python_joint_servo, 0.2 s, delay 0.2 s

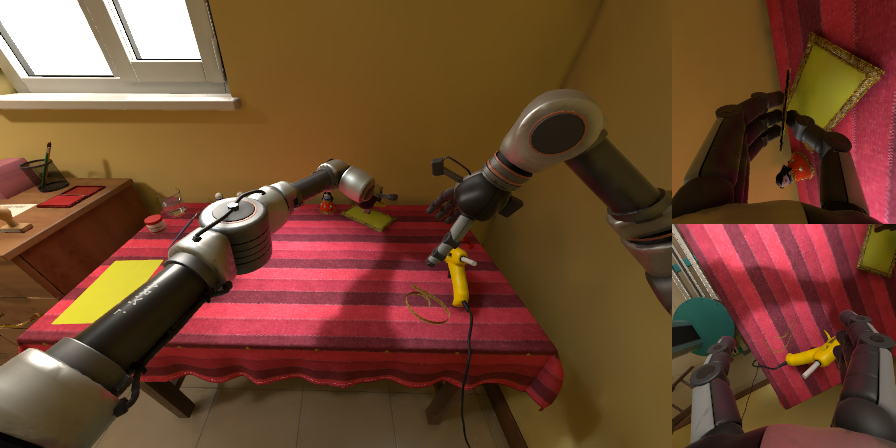R joints 78 47 -46 109 -89 103 -100, 499 -200 230, 22 30 -93, 92 -39 10, 121, tips 0 -69 146, 23 69 147, 0 69 147, -23 69 147. L joints 88 -10 -94 25 -103 37 -159, 851 -119 97, 72 -30 -63, -58 24 -78, 0, tips 0 9 143, 23 -8 146, 0 -8 146, -23 -8 146. Torso joints 525. Base. Camera 137 1 520, 80 1 -60, 1 -100 0
right.servo_j([1.356, 0.826, -0.811, 1.900, -1.558, 1.805, -1.739])
right.gripper.move(0.121)
right.move_thumb(0.000, -0.069, 0.146)
right.move_index(0.023, 0.069, 0.147)
right.move_middle(0.000, 0.069, 0.147)
right.move_ring(-0.023, 0.069, 0.147)
left.servo_j([1.538, -0.176, -1.646, 0.434, -1.798, 0.647, -2.782])
left.gripper.move(0.000)
left.move_thumb(0.000, 0.009, 0.143)
left.move_index(0.023, -0.008, 0.146)
left.move_middle(0.000, -0.008, 0.146)
left.move_ring(-0.023, -0.008, 0.146)
torso.move(0.525)
base.move(0.000, 0.000, 0.000)

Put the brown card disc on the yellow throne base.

right.servo_j([1.461, 0.787, -1.080, 1.844, -1.543, 1.858, -1.848])
right.gripper.move(0.124)
right.move_thumb(0.000, -0.072, 0.145)
right.move_index(0.023, 0.070, 0.147)
right.move_middle(0.000, 0.070, 0.147)
right.move_ring(-0.023, 0.070, 0.147)
left.servo_j([1.458, -0.276, -1.577, 0.198, -1.738, 0.571, -2.989])
left.move_thumb(0.000, 0.002, 0.140)
left.move_index(0.023, -0.001, 0.143)
left.move_middle(0.000, -0.001, 0.142)
left.move_ring(-0.023, -0.002, 0.143)
